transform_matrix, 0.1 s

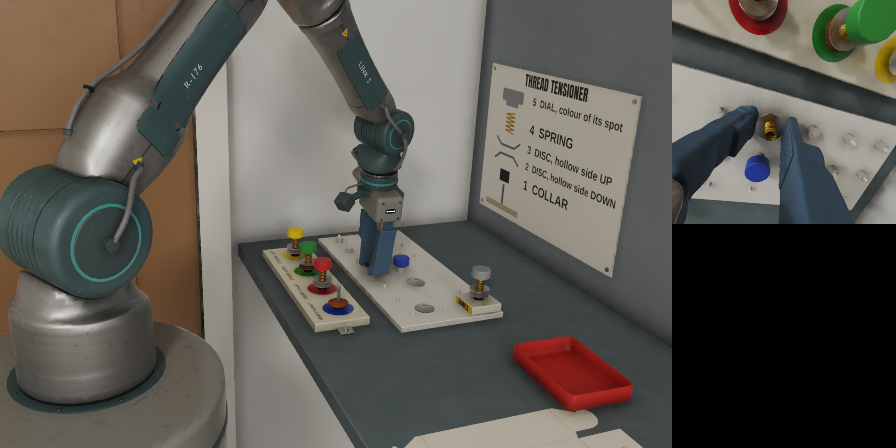R 587 -168 31, 10 9 -99, 75 64 13, 30. Base. Camera -549 -507 517, 89 32 -33, 34 -94 2
matrix: -0.649 0.754 0.099 0.587 0.761 0.643 0.089 -0.168 0.004 0.133 -0.991 0.031; gripper: 0.030
base: 0.000 0.000 0.000

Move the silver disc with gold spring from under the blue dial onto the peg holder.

matrix: -0.649 0.754 0.099 0.587 0.761 0.643 0.089 -0.168 0.003 0.133 -0.991 0.029; gripper: 0.025
